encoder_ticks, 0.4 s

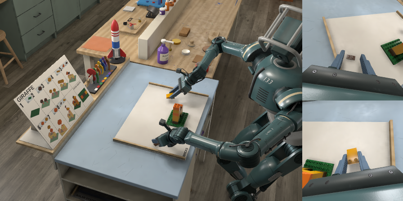R joints 57 65 -75 124 -150 68 73, 493 -273 61, 68 -6 -73, -10 -100 0, 31. L joints 77 36 -93 79 -80 32 -24, 610 73 57, 39 -63 -67, -84 -54 1, 48. Torso joints 307. Base. Camera 785 1240 1221, -9 -78 -62, -99 10 2
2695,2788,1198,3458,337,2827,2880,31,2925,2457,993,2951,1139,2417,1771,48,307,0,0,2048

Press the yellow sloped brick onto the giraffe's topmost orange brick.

2766,2822,1184,3476,474,2711,2676,0,2925,2457,993,2951,1139,2417,1771,48,307,0,0,2048
